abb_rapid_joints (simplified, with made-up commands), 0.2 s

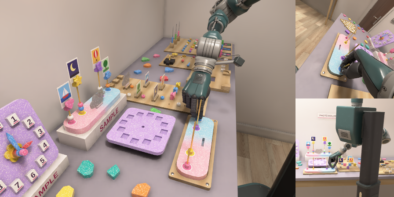R joints 19 60 -57 120 44 -38 12, 374 -108 865, -2 9 -100, 69 72 5, 0, tips 15 40 124, 23 52 124, 6 52 124, -10 40 59, -21 40 54. Torso joints 802. Base. Camera 669 382 1255, -20 -83 -52, -97 23 1
MoveAbsJ [18.6,60.1,-57.1,120.4,43.6,-38.3,11.5], v10, fine, tool0;
g_MoveTo 0.0;
Set_thumb [14.6,40.1,123.5];
Set_index [23.3,51.7,124.2];
Set_middle [5.7,51.8,124.3];
Set_ring [-9.5,40.0,59.3];
Set_little [-21.0,39.6,53.7];
Set_torso [802.1];
Set_base [0.0,0.0,0.0];

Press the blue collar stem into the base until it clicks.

MoveAbsJ [17.9,58.8,-58.0,118.0,42.8,-37.4,10.9], v50, fine, tool0;
Set_thumb [15.9,52.2,119.1];
Set_index [22.3,48.3,123.0];
Set_middle [5.5,47.4,122.1];
Set_ring [-9.5,40.9,57.2];
Set_little [-21.0,40.5,52.4];
Set_torso [800.4];
Set_base [0.1,0.1,0.0];
